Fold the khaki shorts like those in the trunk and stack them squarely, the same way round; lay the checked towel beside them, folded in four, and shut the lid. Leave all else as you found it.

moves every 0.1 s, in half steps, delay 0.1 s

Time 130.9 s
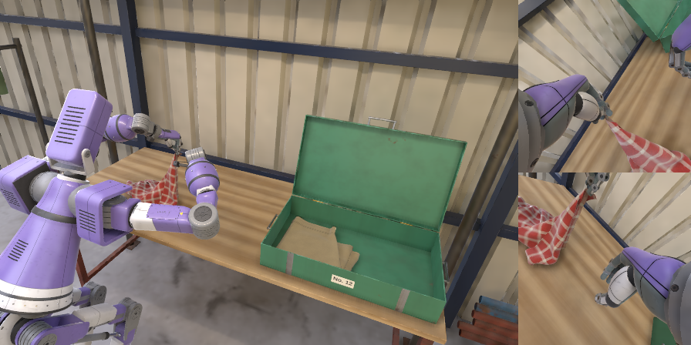C529 R442688552500600500508500600031t515524624i521570625m504570625r488571622e460664460 L409668594512597523418523447000t514443619i522453624m504451625r487453622e312650584

L520528528505502496500
L515520523505502496500
L510514514
L504508507
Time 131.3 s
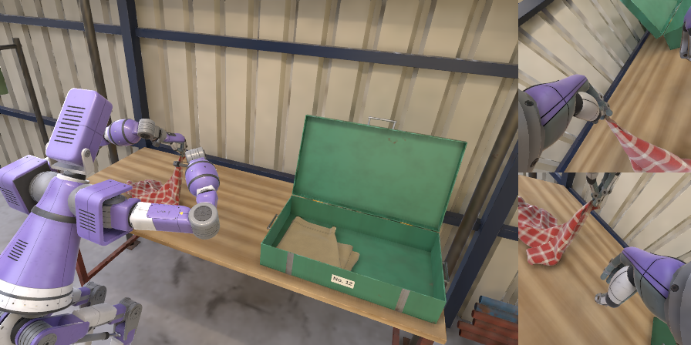C529 R442688552500600500508500600031t515524624i521570625m504570625r488571622e460664460 L413674600515595526418527450000t514443619i522453624m504451625r487453622e313654584

hold
hold
hold
hold
hold
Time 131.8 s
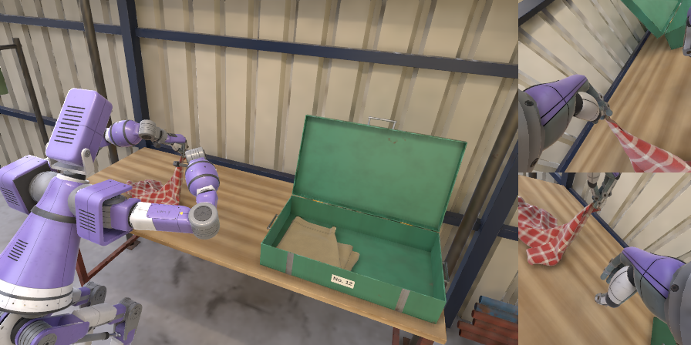C529 R442688552500600500508500600031t515524624i521570625m504570625r488571622e460664460 L413675601515595527418527450000t514443619i522453624m504451625r487453622e313655584

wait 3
R487508504500494500500t500502500i500498500m500498500r500498500
R469516507500488500500t500506499
R451524511500480500500t500501500i500499500
R444530515500474500500i500499500
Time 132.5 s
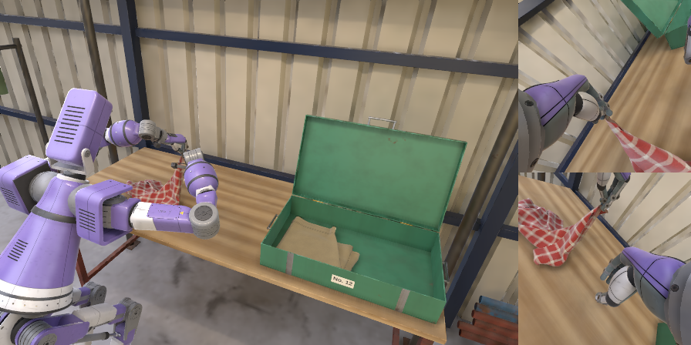C529 R436691554500600500499500600025t515528624i521568625m504568625r488569622e460665462 L413675601515595527418527450000t514443619i522453624m504451625r487453622e313655584

R438532515500472500500
R440530515500472500500e502506529
R442530514501470502500
R446528515501470502500
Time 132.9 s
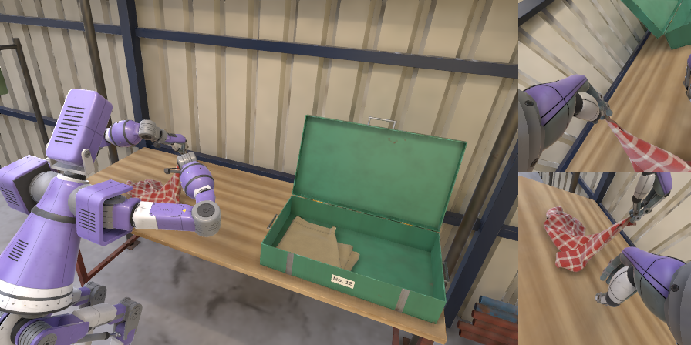C529 R423698557500600500477500597027t515526624i521568625m504568625r488569622e460667468 L413675601515595527418527450000t514443619i522453624m504451625r487453622e313655584

R446528515500472500500
R450528514500472500500
R452528515501472502500
R457526516501472502500
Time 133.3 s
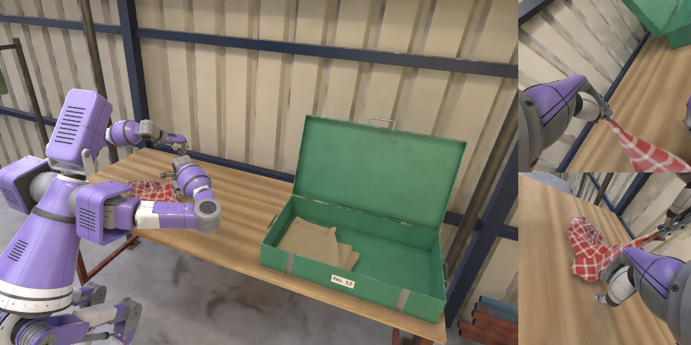C529 R413704560500600500459500591027t515526624i521568625m504568625r488569622e460670474 L413675601515595527418527450000t514443619i522453624m504451625r487453622e313655584

R461524517500472500500
R460524519502472499500
R453530523503472497500
R447532525503472497500
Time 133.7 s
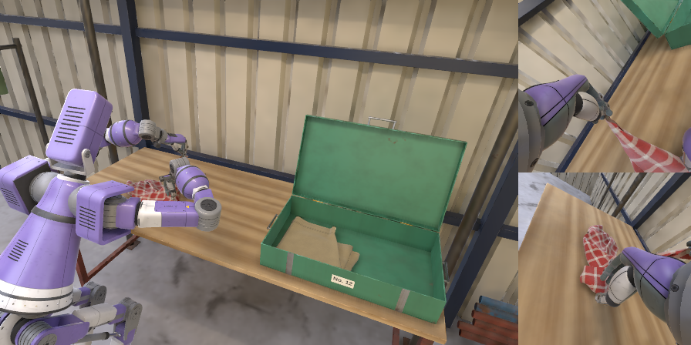C529 R403709564500600501440500580027t515526624i521568625m504568625r488569622e459674483 L413675601515595527418527450000t514443619i522453624m504451625r487453622e313655584

R447532527503472497500e483516552
R447532527505472496500
R454528523507472496500
R463528516505474496500
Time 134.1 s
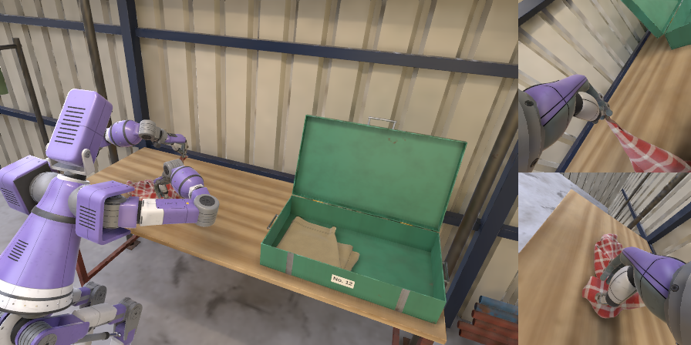C529 R392716570503600504424499566027t515526624i521568625m504568625r488569622e455678494 L413675601515595527418527450000t514443619i522453624m504451625r487453622e313655584

R474532511503478497500
R484538509503482497500
R493538504502490499500
R498532501502496499500
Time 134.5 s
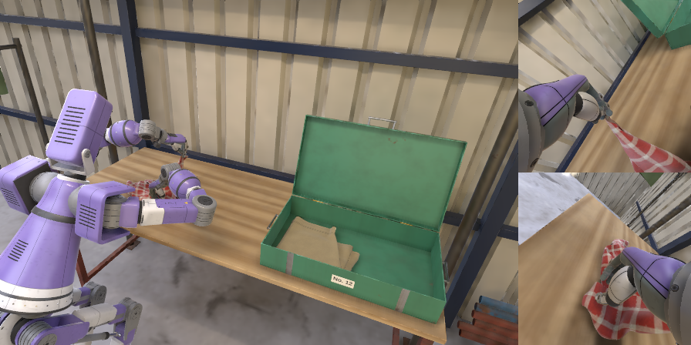C529 R387724572504600507415500553027t515526624i521568625m504568625r488569622e452682500 L413675601515595527418527450000t514443619i522453624m504451625r487453622e313655584

R498518501
R498506501500500500500
hold
hold
hold
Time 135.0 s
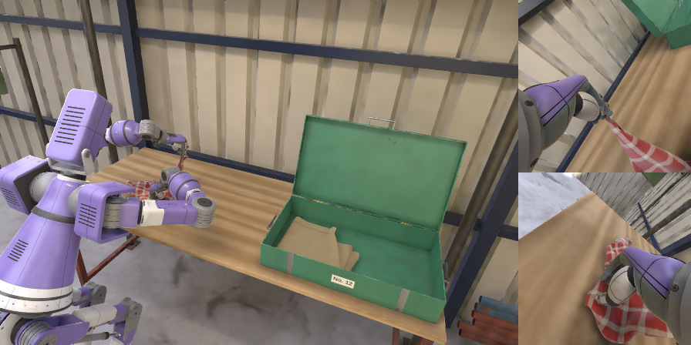C529 R387727573504600507415500552027t515526624i521568625m504568625r488569622e451685500 L413675601515595527418527450000t514443619i522453624m504451625r487453622e313655584

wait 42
R499508498500498500500
R499514496498496501500
R499518496498496501500
R499516496498496501500
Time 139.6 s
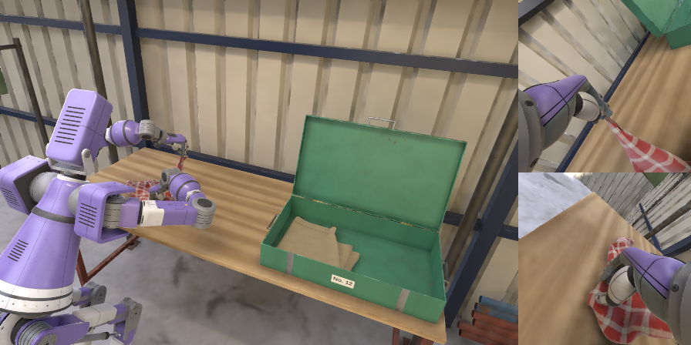C529 R387729572504600507414500551027t515526624i521568625m504568625r488569622e451685500 L413675601515595527418527450000t514443619i522453624m504451625r487453622e313655584

R501510498
hold
hold
hold
